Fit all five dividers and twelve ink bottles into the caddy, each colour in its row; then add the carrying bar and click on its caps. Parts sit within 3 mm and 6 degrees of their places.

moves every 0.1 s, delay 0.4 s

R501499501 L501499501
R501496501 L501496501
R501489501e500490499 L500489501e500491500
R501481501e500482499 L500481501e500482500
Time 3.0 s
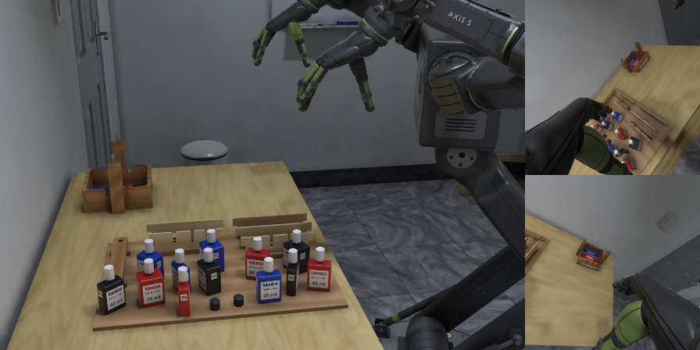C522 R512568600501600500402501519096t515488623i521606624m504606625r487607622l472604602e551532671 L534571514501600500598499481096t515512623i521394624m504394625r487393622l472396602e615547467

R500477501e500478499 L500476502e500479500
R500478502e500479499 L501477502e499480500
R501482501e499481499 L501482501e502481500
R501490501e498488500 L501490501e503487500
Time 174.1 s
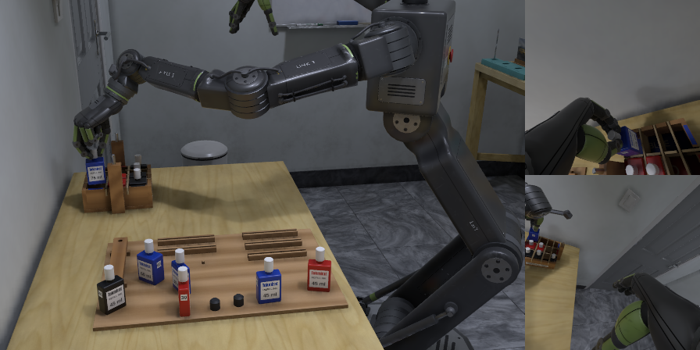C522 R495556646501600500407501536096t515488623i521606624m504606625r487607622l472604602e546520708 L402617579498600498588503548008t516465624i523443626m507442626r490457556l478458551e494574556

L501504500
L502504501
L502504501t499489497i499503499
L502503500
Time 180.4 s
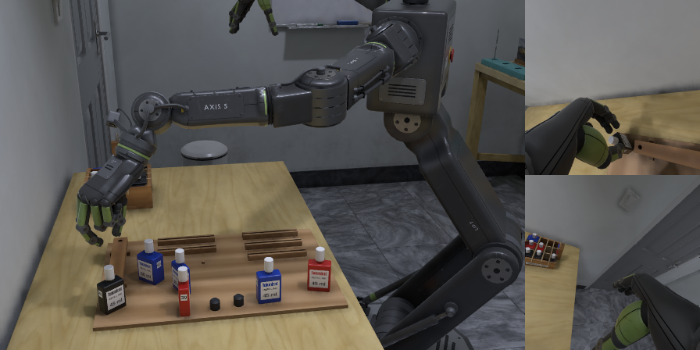C522 R495556646501600500407501536096t515488623i521606624m504606625r487607622l472604602e546520709 L433619477502600500571499570024t515473624i524434625m506434625r490459566l478460559e526564506

L502498501
hold
L501502501500499500500
L501509503
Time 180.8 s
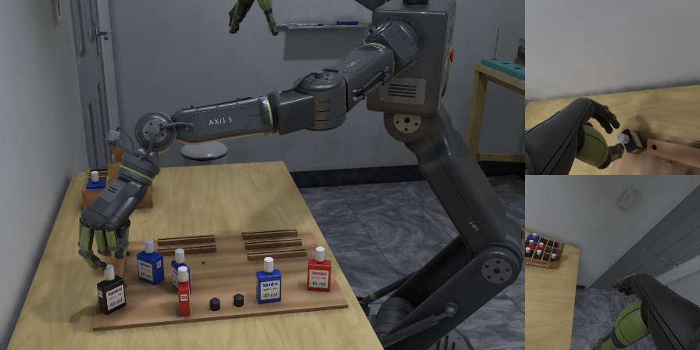C522 R495556646501600500407501536096t515488623i521606624m504606625r487607622l472604602e546520709 L435625470502600500569499572024t515473624i524434625m506434625r490459566l478460559e526566507

L501514503500499501500
L501515502
L501511501
L502505501
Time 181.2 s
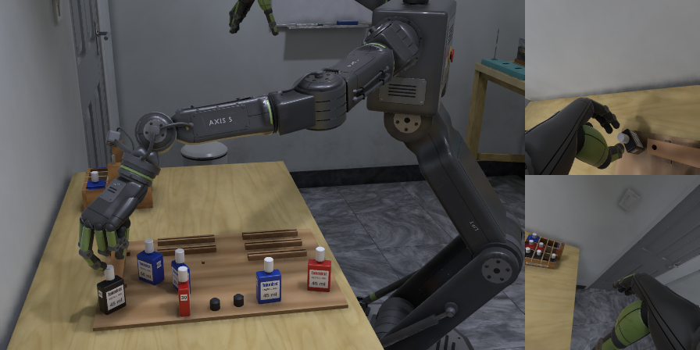C522 R495556646501600500407501536096t515488623i521606624m504606625r487607622l472604602e546520709 L435626470502600500569499573024t515473624i524434625m506434625r490459566l478460559e525567507

hold
hold
hold
hold
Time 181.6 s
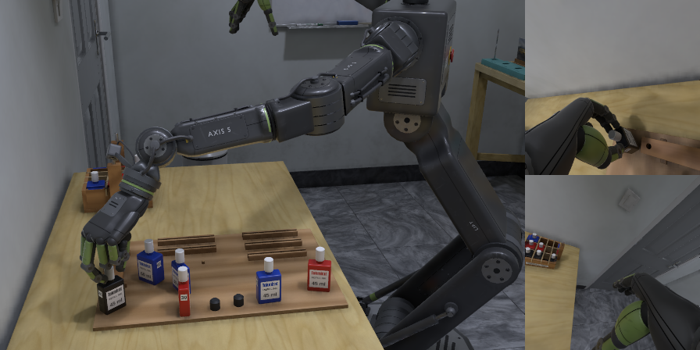C522 R495556646501600500407501536096t515488623i521606624m504606625r487607622l472604602e546520709 L435632470501600500568499573024t515473624i524434625m506434625r490459566l478460559e525569508

Lt500497499m500501499
L501497501t501493499i499502500m500503499r500500499l500500499
Lt500495500i500504500m500505500r500500501l500501501
hold
Lt499498501i500504501m500504501r500500501
Lt500497500i500504500m500504500
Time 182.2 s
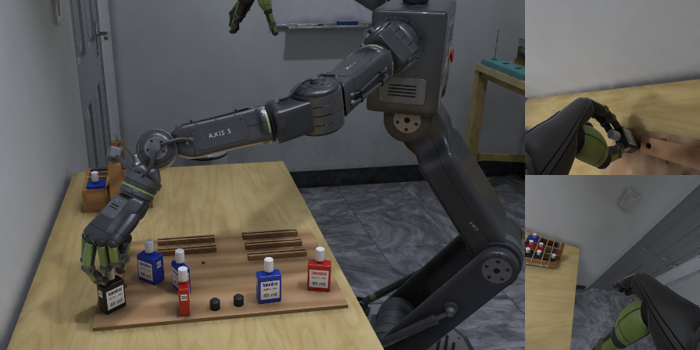C522 R495556646501600500407501536096t515488623i521606624m504606625r487607622l472604602e546520709 L435632470501600500568499573022t515471624i524434625m506434625r490459566l478460559e525569508

Lt500496500i500505500m500505500
Lt500495500i500506500m500503500
Lt500500499i500506500m501500500
Lt500496499i499501499m500502499l501499499
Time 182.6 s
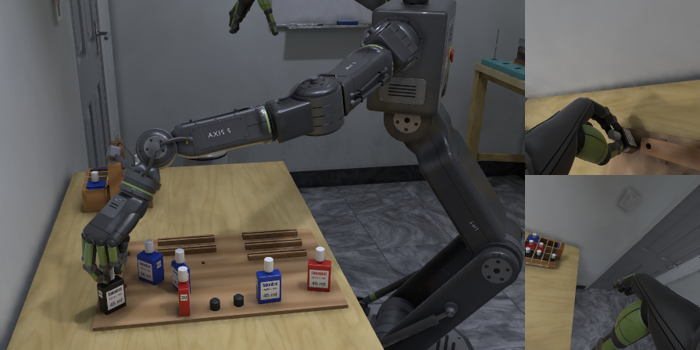C522 R495556646501600500407501536096t515488623i521606624m504606625r487607622l472604602e546520709 L435632470501600500568499573012t515466625i524439626m506440626r490460566l478461560e525569508

Lt501491497i499502498m500505498r500500497l501499498
Ll501500497
L502491500t501490497i499504499m500505498r500500497l501500497
L502476500t501491498r500500497
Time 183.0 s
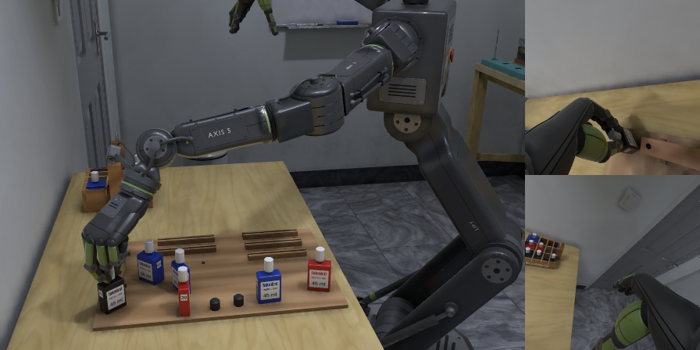C522 R495556646501600500407501536096t515488623i521606624m504606625r487607622l472604602e546520709 L435632471501600500568499573010t515467625i524443626m506441626r490460566l478461560e525569508

L502461504500501500500r500500497l500500497
L502453514500504500500r500500497
L500456525500506501500
L498469539500508501500r500500497l500499498
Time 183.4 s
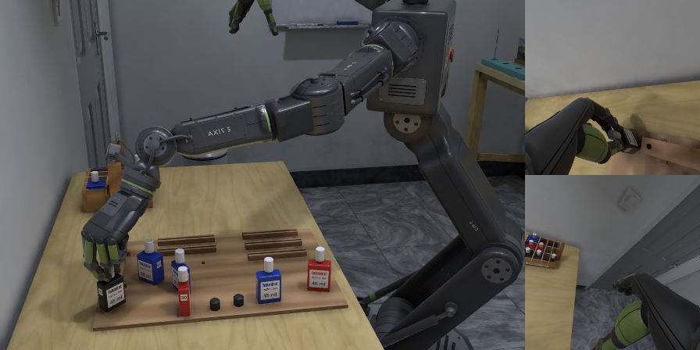C522 R495556646501600500407501536096t515488623i521606624m504606625r487607622l472604602e546520709 L435628470501600500568499573008t515465624i524442626m506442626r490460563l479461557e526567507

L497482550500508500500t501490496i499505498m500506497
L496488555500508500500t501489496i499506498r500499497l500499498
L496489555500507500500t501488496m500507497l500499498
L497489555500507500500
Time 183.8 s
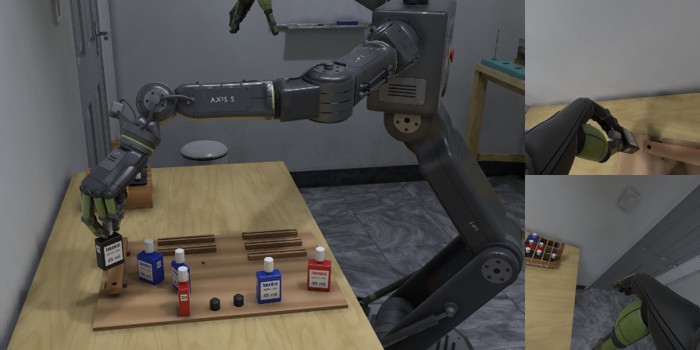C522 R495556646501600500407501536096t515488623i521606624m504606625r487607622l472604602e546520709 L434611481500600500574500567008t515465625i524442626m506442626r490460560l479461554e529561504

L497490554500507500500r499499499l500499499e489504507
L496490555500507500500
L496489555500507500500
L497490555500506500500r500498499
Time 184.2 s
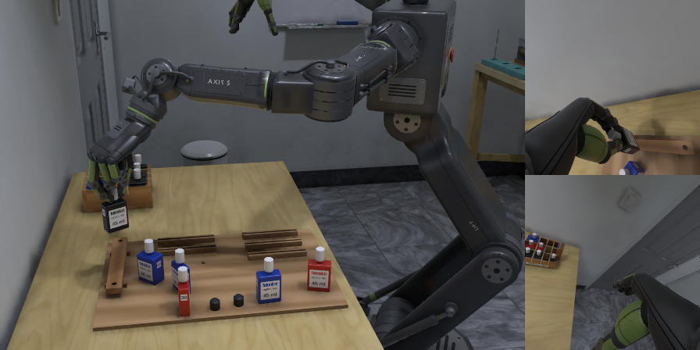C522 R495556646501600500407501536096t515488623i521606624m504606625r487607622l472604602e546520709 L432607504500600499581501559008t515465624i524442626m507442626r490459557l478459551e528562505

L496490555501506500500
L496490555500507500500
L497490555500507500500
L497490555500507500500
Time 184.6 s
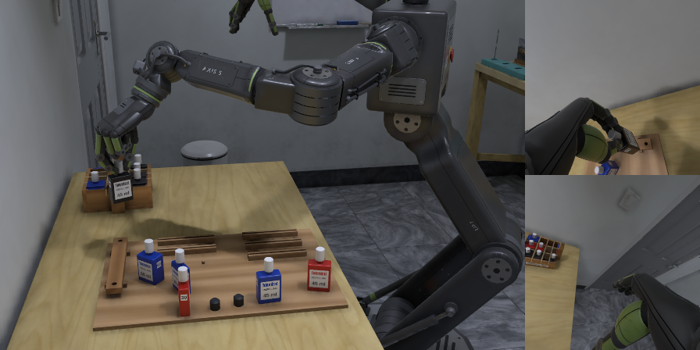C522 R495556646501600500407501536096t515488623i521606624m504606625r487607622l472604602e546520709 L430603525500600499586501551008t515465624i524442626m507442626r490458556l478459551e523564508

L497490554500507501500e478503525
L497490554500507501500
L496490554500507500500
L496490555500507500500
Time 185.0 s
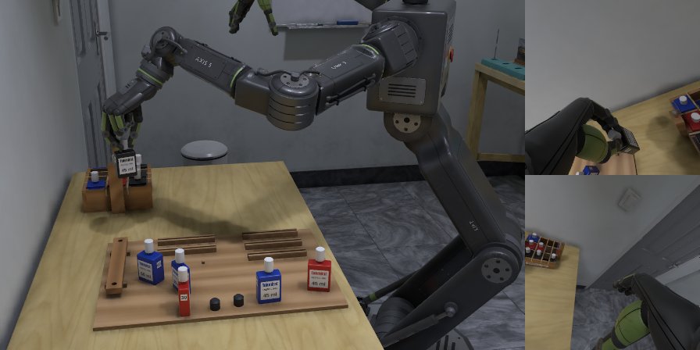C522 R495556646501600500407501536096t515488623i521606624m504606625r487607622l472604602e546520708 L427599552500600499591501541008t515465624i524442626m507442626r490457556l478459551e511569520

L497491555500507501500
L497493554500509501500
L497502549500510501500
L498520542500508501500
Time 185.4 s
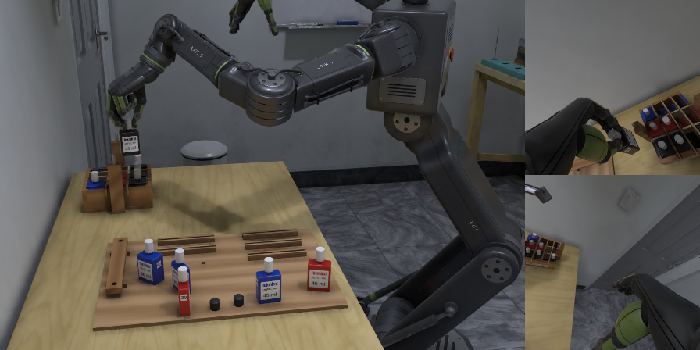C522 R495556646501600500407501536096t515488623i521606624m504606625r487607622l472604602e546520708 L425596573499600499595501532008t515465624i524442626m507442626r490457556l478459551e504570529

L499533530500506501500e497512515
L500538515500504500500
L501535503500502500500
L501529500
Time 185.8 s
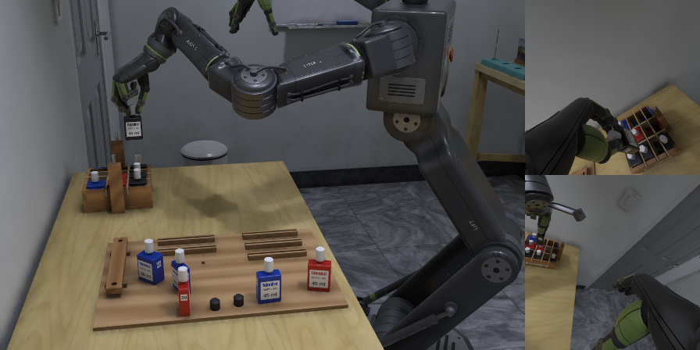C522 R495556646501600500407501536096t515488623i521606624m504606625r487607622l472604602e546520708 L423598597498600499598502519008t515465624i524442626m507442626r490457556l478459551e496573546

L501520500
L502509501
hold
hold
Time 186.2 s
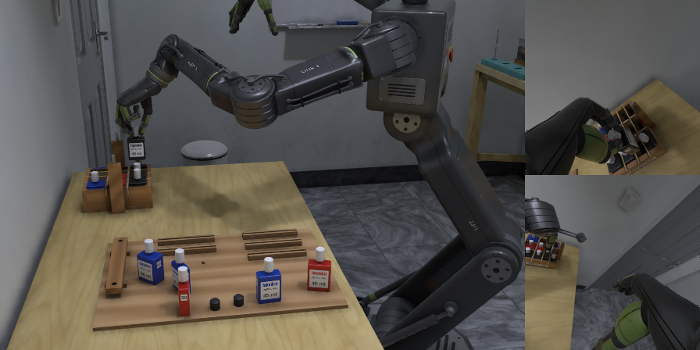C522 R495556646501600500407501536096t515488623i521606624m504606625r487607622l472604602e546520708 L423614601498600499599502515008t515465624i524442626m507442626r490457556l478459551e497578547

hold
L501499500
L501500500500499500500
L501502500499498500500
L501503501
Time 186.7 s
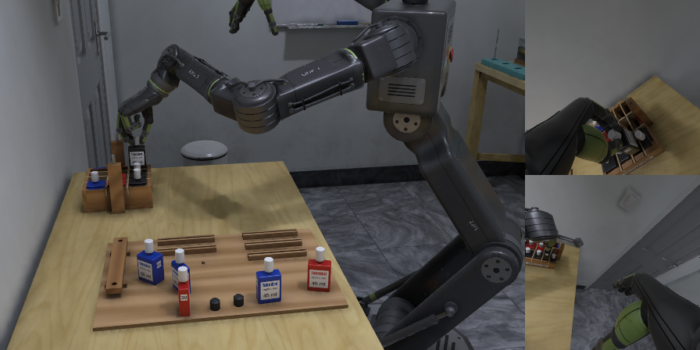C522 R495556646501600500407501536096t515488623i521606624m504606625r487607622l472604602e546520708 L423616601498600499599502515008t515465624i524442626m507442626r490457556l478459551e498580547

L501504501
L501504501
L501504500
L502504500
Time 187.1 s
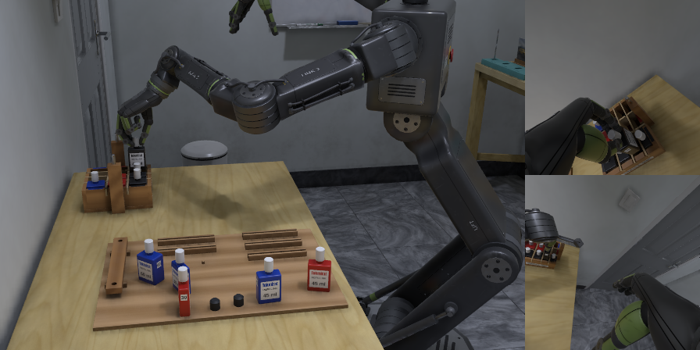C522 R495556646501600500407501536096t515488623i521606624m504606625r487607622l472604602e546520708 L423618601498600498599502516008t515465624i524442626m507442626r490457556l478459551e498580547

L502504500
L501504501
L501504501
L501504501
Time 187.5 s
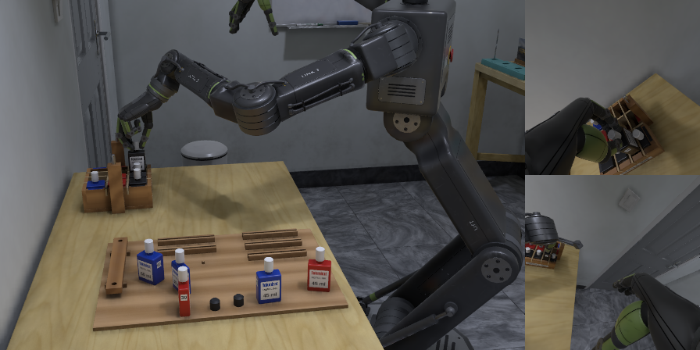C522 R495556646501600500407501536096t515488623i521606624m504606625r487607622l472604602e546520708 L422620601498600498599502516008t515465624i524442626m507442626r490457556l478459551e498581548

L501504500
L502504500
L502504500
L501504500
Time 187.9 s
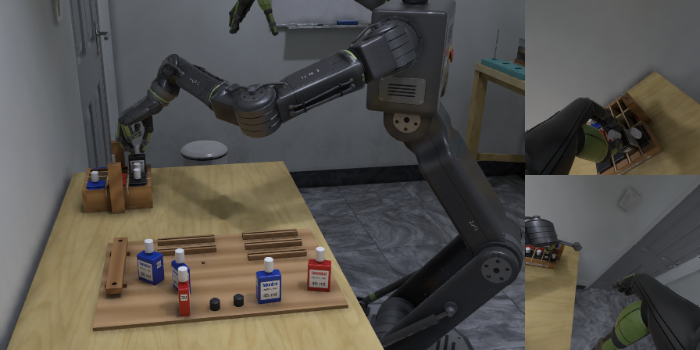C522 R495556646501600500407501536096t515488623i521606624m504606625r487607622l472604602e546520708 L422623601498600498599502516008t515465624i524442626m507442626r490457556l478459551e498582548

L501504501
L501504501
L501504500
L502504500500500500500
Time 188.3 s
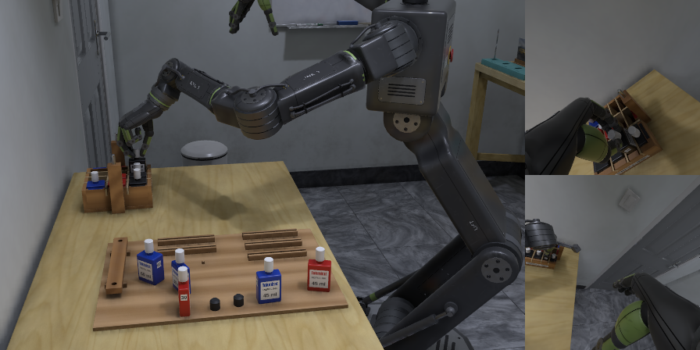C522 R495556646501600500407501536096t515488623i521606624m504606625r487607622l472604602e546520708 L422625601498600498599502516008t515465624i524442626m507442626r490457556l478459551e499583548

L502504501
L501504501
L501504500
L501504500
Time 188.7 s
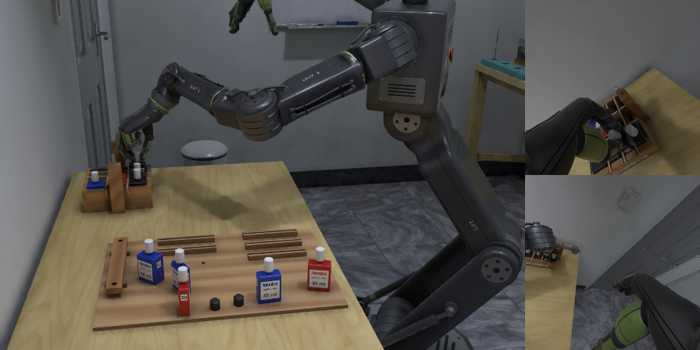C522 R495556646501600500407501536096t515488623i521606624m504606625r487607622l472604602e546520708 L422628601498600498599502516008t515465624i524442626m507442626r490457556l478459551e499584548

L501504501
L502503501
L502502501
hold
